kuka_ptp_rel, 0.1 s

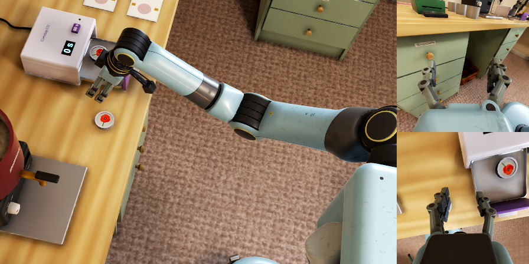R joints 45 20 71 15 -91 3, 657 -416 842, 36 -6 -93, -17 -99 0, 58. L joints -22 35 92 -36 38 -114, 404 313 728, 79 -59 -14, -58 -81 9, 104. Torso joints 380. Camera 412 277 1997, -2 -48 -88, -97 -19 12

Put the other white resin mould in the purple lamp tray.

R: PTP_REL {A1 -2.34, A2 -1.44, A3 4.73, A4 -1.13, A5 -2.23, A6 1.48}
